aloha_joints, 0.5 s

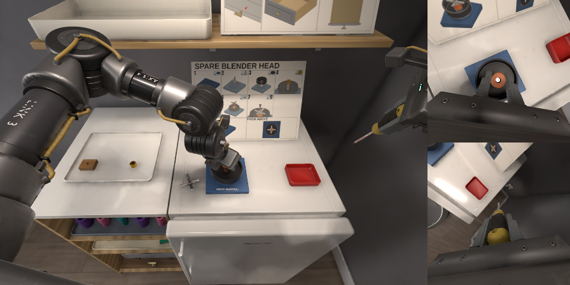R joints 141 38 -124 121 -66 9 -83, 526 -285 311, 42 -3 -91, 86 -31 41, 33. L joints 97 15 -108 117 -65 -29 -16, 523 56 89, 45 -20 -87, -41 -91 0, 31. Torso joints 742. Base. Head 12 46. Camera 128 16 588, 67 14 -73, 21 -98 0
[1.701, 0.270, -1.881, 2.039, -1.131, -0.509, -0.284, 0.28, 2.470, 0.663, -2.169, 2.114, -1.158, 0.157, -1.453, 0.30, 0.742, 0.000, 0.000, 0.000, 0.208, 0.811]

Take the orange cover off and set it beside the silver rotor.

[1.713, 0.384, -1.886, 2.072, -1.140, -0.507, -0.285, 0.00, 2.470, 0.661, -2.168, 2.114, -1.159, 0.158, -1.452, 0.00, 0.742, 0.000, 0.000, 0.000, 0.206, 0.811]
